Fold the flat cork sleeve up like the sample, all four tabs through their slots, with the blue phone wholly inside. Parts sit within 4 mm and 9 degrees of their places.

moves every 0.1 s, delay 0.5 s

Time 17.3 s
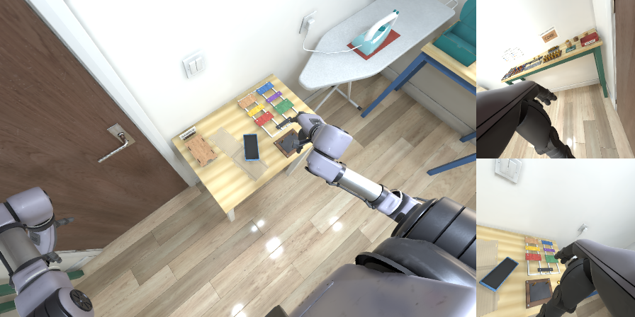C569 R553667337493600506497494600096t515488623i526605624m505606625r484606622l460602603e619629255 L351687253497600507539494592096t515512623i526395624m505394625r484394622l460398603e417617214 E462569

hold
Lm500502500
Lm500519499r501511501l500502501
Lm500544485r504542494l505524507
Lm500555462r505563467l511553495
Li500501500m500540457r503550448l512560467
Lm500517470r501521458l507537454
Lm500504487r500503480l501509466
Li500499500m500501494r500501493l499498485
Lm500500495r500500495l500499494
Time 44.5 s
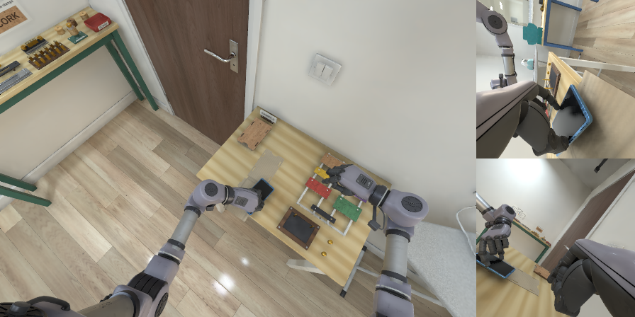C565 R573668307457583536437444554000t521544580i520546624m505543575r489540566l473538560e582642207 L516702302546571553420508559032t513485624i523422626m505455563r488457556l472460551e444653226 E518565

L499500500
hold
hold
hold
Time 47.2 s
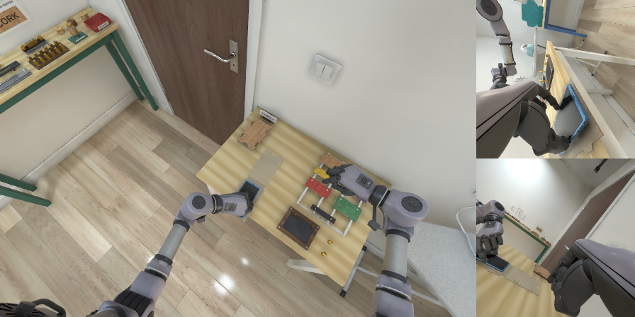C565 R573668307457583537437444554000t521544580i520546624m505543575r489540566l473538560e581642207 L506706301538570560412508546032t514486625i523422626m505456566r488458559l472460553e436653217 E518565

L500497499t500499500
L498495498500501501500t500503500i500497500
L496492494499502501500t500507500i501493500
L494490491499503500500t500508500i501492500
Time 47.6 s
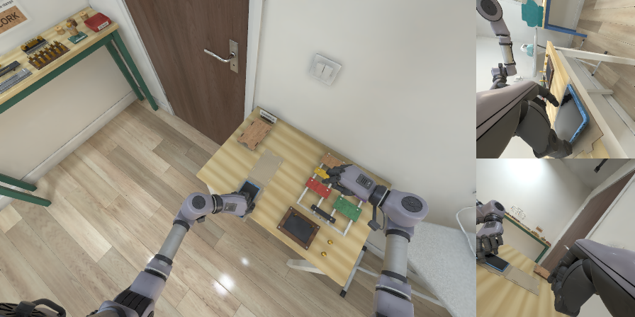C565 R573668307457583537437444554000t521544580i520546624m505543575r489540566l473538560e581642207 L506706301538570560412508546045t515494625i524413626m505456574r489460566l473463559e436653217 E518565

L494492491500503500500
L495495493500502500500
L497498496t500501500
L499499499500501500500
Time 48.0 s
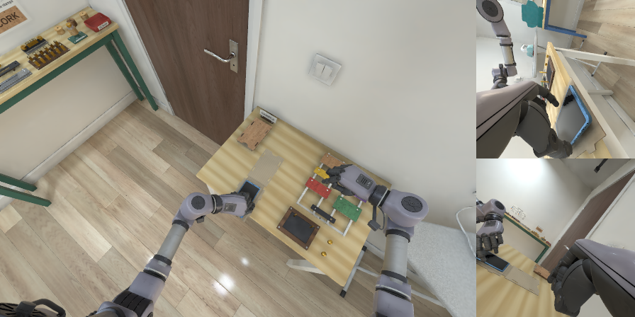C565 R573668307457583537437444554000t521544580i520546624m505543575r489540566l473538560e581642207 L506704300538571560412508547047t515495625i524411626m505456574r489460566l473463559e436653216 E518565

hold
hold
hold
R493503499500499500500 L497501496502500498500
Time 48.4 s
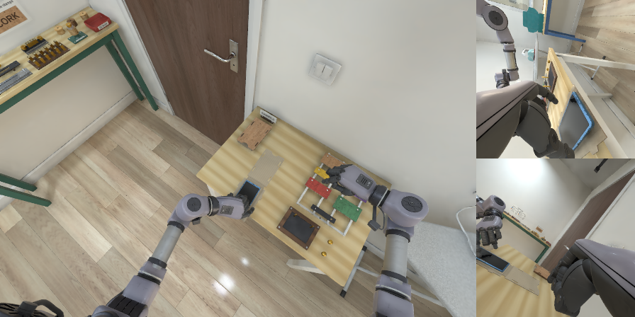C565 R573668307457583537437444554000t521544580i520546624m505543575r489540566l473538560e581642207 L504701297540571558414508550057t515502625i525405626m505456574r489460566l473463559e433653214 E518565

R484507498500498499500 L493501490505500496500
R470513496501496498500 L487503480508499494500
R460517494501494498500 L483504475512499492500
R452520493501493498500 L481508473514500490500
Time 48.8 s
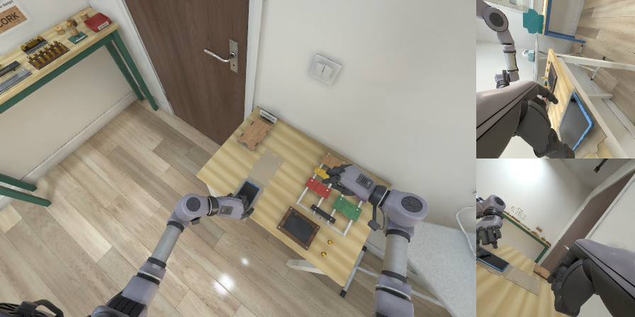C565 R573668307457583537437444554000t521544580i520546624m505543575r489540566l473538560e581642207 L504701297540571558414508550057t515503625i525405626m505456574r489460566l473463559e433653214 E518565

R450520493502493498500 L482511475515500489500
R448521494502493498500 L486516480516499489500
R450521494501493498500 L491519486516499491500
R450521494501493498500 L496520495514499492500
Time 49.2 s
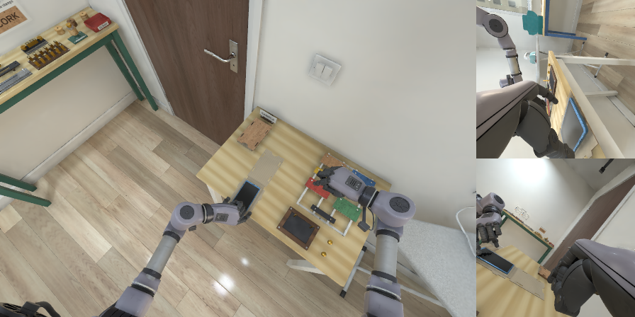C565 R565672306458583536434445551000t521544580i520546624m505543575r489540566l473538560e578644206 L500702292544563564414509551057t515503625i525405626m505456574r489460566l473463559e430652208 E518565

R450521494501493497500 L500519501511499493500
R450521493501493497500 L505514507507500496500
R451521494502493498500 L508508511504500498500
R456523495502494498500 L509503513
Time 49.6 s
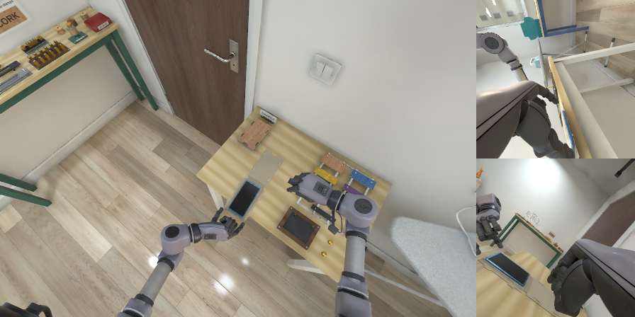C565 R543681303457584533428446543000t521544580i520546624m505543575r489540566l473538560e564649205 L494706282552540575416511552057t515503625i525405626m505456574r489460566l473463559e428648196 E518565

R462524496502495498500 L508501512
R472525497501496498500 L506500509
R478526498501497499500 L505500506
R487521500501498499500 L502500503
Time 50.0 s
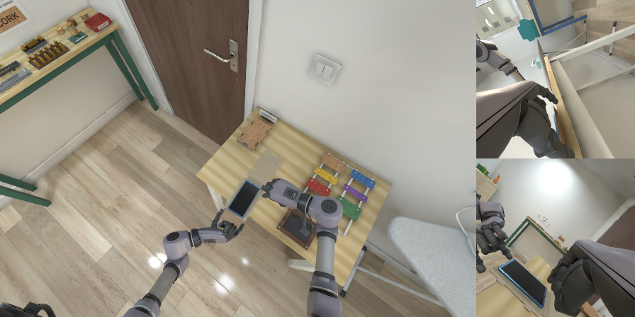C565 R522690300457585530422448534000t521544580i520546624m505543575r489540566l473538560e549651205 L494712283555525580416511554057t515503625i525405626m505456574r489460566l473463559e432650200 E518565

R493516499501499499500
R498512499 L500500500
R501510498
R502507499
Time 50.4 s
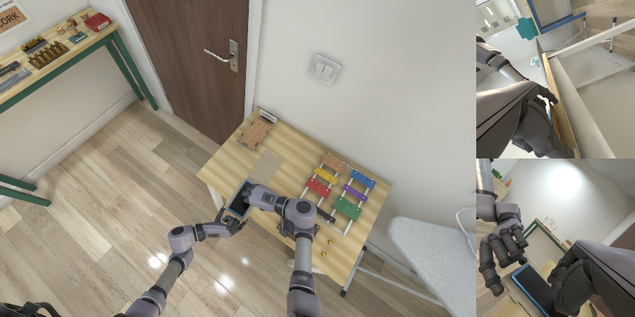C565 R507700299457586529418450527000t521544580i520546624m505543575r489540566l473538560e539651206 L497713288554524580416511553057t515503625i525405626m505456574r489460566l473463559e435651205 E518565

R501508498
hold
hold
L499497500
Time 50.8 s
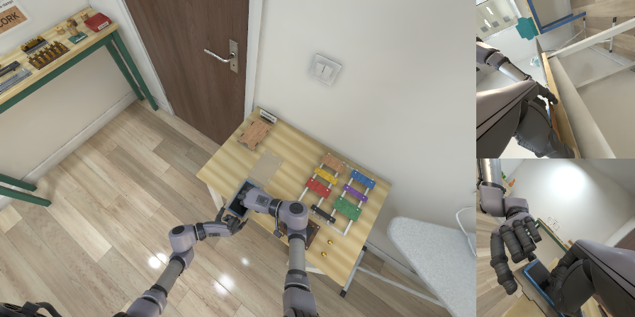C565 R505706298457585530417450526000t521544580i520547624m505543575r489540566l473538560e538651208 L498713288554524580416511553057t515503625i525405626m505456574r489460566l473463559e435652205 E518565

L499495500
L499494500
L500494500
Ri500498499 L500494500500500500500
Ri500497499 L500494500
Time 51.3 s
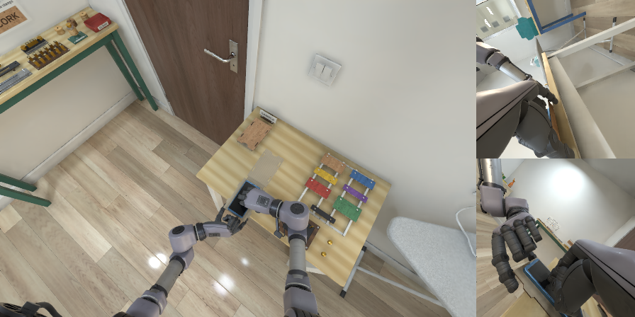C565 R505707298457585530418449525000t521544580i521549625m505543575r489540566l473538560e538651208 L498713288554524580416511553057t515503625i525405626m505456574r489460566l473463559e435652205 E518565

Ri500498499 L500493500
L500493500t496499500
Ri500497499 L500493500t494499500
Ri500497499 L500493500t494498500
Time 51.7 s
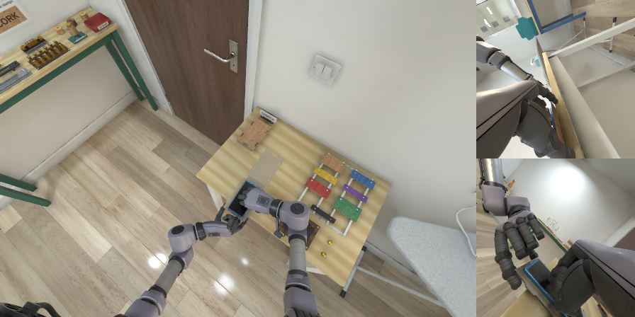C565 R505707298457585530418449526000t521544580i521549625m505543575r489540566l473538560e538651208 L498711288554524580416511553058t516503625i525405626m505456574r489460566l473463559e435651204 E518565

Lt495495501i499505501
Lt496486502i499514502m500500497r500500498l500500498
Ri500496498 Lt497478501i498523501r500500497
Lt498477501i498524501m500500497r500500497l500500497
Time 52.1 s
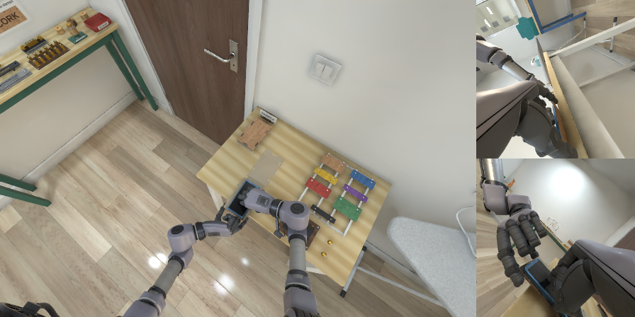C565 R505707298457585530418449526000t521544580i521548625m505543575r489540566l473538560e538651208 L498710288554524580416511553059t520504625i525404626m505456574r489460566l473463559e434651203 E518565

Li498523501m500500497r500500497
L500501499t500479500i499519500m500500497r500500497l500500498
Lt499479499m500500497r500500497l500500498
hold
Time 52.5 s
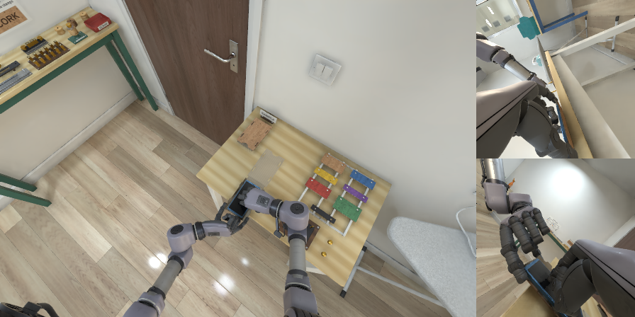C565 R505707298457585530418449526000t521544580i521549625m505543575r489540566l473538560e538651209 L498708288555524580416512553060t519504625i525402625m505456574r489460566l473463559e434651203 E518565

Lm500500497r500499497l500499498
hold
Lt500479500m500500497r500499497l500499498
Ri500498499
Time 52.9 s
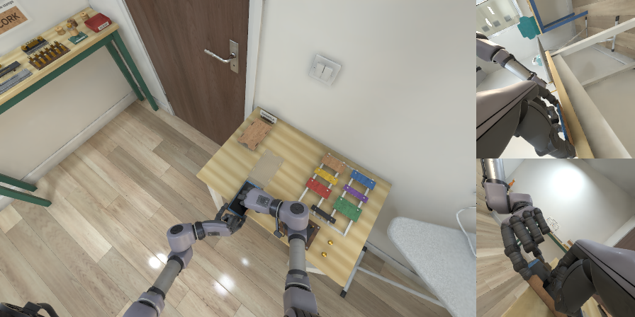C565 R505707298457585530418449526000t521544580i520547624m505543575r489540566l473538560e538651208 L497708289555524580416512553050t518499625i524413627m505456569r489460562l473463556e434651202 E518565

Ri500499499 Lt500484500i499512499m500500498r500499499
Ri500499499 Lt500495500i500504500m500500501r500500501
Ri500500499 Lt500501500i500499500l500500501
hold
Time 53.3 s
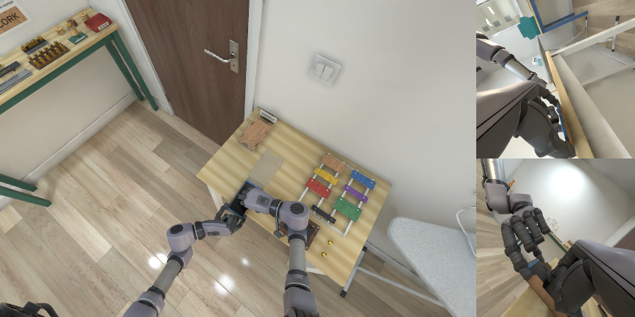C565 R505707298457585530418449526000t521544580i520547624m505543575r489540566l473538560e538651208 L497708289555524580416512554049t518498625i524412627m505456566r488459558l473462553e434651203 E518565

Ri500500499 Li500499500
Ri500501500 Lt500499500
Lt500500501i500499501
Ri500501500 Lt499505500i501494500m500500503r500501503l500501502
